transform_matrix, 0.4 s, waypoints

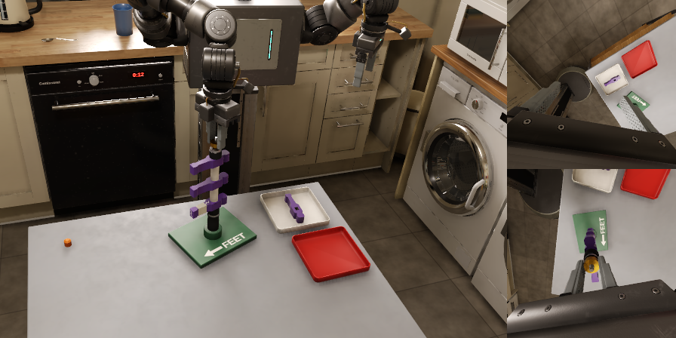R 549 -158 331, 0 0 -100, 83 56 0, 25. L 402 280 427, 0 0 -100, 78 -63 0, 110. Camera 1638 -355 1050, -78 22 -58, 22 97 7
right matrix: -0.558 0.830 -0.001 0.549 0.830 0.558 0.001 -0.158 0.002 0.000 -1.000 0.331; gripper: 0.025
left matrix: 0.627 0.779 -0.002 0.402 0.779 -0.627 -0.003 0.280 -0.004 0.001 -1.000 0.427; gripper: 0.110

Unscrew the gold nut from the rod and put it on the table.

right matrix: -0.855 0.519 -0.002 0.549 0.519 0.855 0.001 -0.161 0.002 0.000 -1.000 0.333; gripper: 0.000
left matrix: 0.627 0.779 -0.001 0.401 0.779 -0.627 -0.002 0.279 -0.002 0.001 -1.000 0.428
